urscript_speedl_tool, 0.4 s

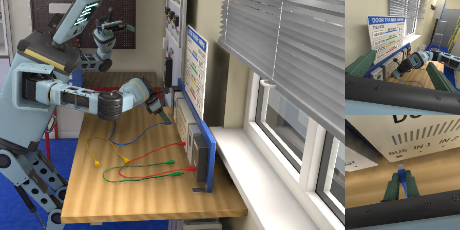R 0 693 1797, 58 81 6, 12 -1 -99, 15. L -237 320 2039, 57 7 -82, -82 15 -56, 110. Base. Camera 764, 1 35 94, 100 -4 0

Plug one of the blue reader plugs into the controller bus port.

speedl(in_tool([0.035, -0.001, 0.026, 0.00, 0.00, 0.00]), a=5) # right
rq_move(255) # right
speedl(in_tool([0.000, 0.000, 0.000, 0.00, 0.00, 0.00]), a=5) # left
rq_move(0) # left
set_base([0.000, 0.000, 0.000])
